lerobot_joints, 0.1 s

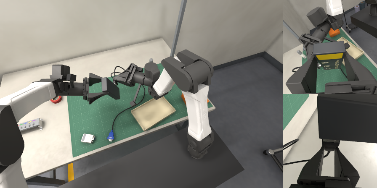R joints 8 30 135 -72 55 66, 502 -106 939, 73 68 -5, -22 31 93, 23. L joints 23 36 88 26 21 105, 422 -45 1012, -20 -93 -31, -91 29 -29, 60. Camera 19 -29 1495, 52 -23 -82, -41 -91 0
{"right_j1.pos": 8.0, "right_j2.pos": 30.3, "right_j3.pos": 134.5, "right_j4.pos": -71.6, "right_j5.pos": 55.3, "right_j6.pos": 66.1, "right_grip.pos": 31, "left_j1.pos": 23.2, "left_j2.pos": 35.6, "left_j3.pos": 88.2, "left_j4.pos": 25.6, "left_j5.pos": 20.9, "left_j6.pos": 104.8, "left_grip.pos": 80}

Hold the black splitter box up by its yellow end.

{"right_j1.pos": 8.0, "right_j2.pos": 30.3, "right_j3.pos": 134.6, "right_j4.pos": -71.9, "right_j5.pos": 55.1, "right_j6.pos": 66.1, "right_grip.pos": 18, "left_j1.pos": 23.2, "left_j2.pos": 35.6, "left_j3.pos": 88.2, "left_j4.pos": 25.7, "left_j5.pos": 20.9, "left_j6.pos": 104.8, "left_grip.pos": 66}
